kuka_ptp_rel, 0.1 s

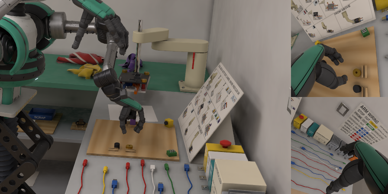R joints 12 99 35 94 98 -95 9, 393 -472 456, 0 0 -100, 100 0 0, 96, tips 15 -12 123, 21 106 124, 4 106 125, -13 107 122, -28 104 102. L joints 99 5 -110 95 -117 93 -53, 456 -43 74, 0 1 -100, -83 -56 0, 35, tips 15 -22 124, 24 -71 125, 6 -72 126, -10 -40 66, -21 -39 59. Torso joints 292. Base. Camera 566 -1638 713, -4 95 -31, 99 7 8

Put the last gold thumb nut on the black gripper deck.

L: PTP_REL {A1 -0.83, A2 -1.15, A3 -0.58, A4 -1.38, A5 -0.58, A6 -0.70, A7 -0.22}
L: GRIP(34.7)
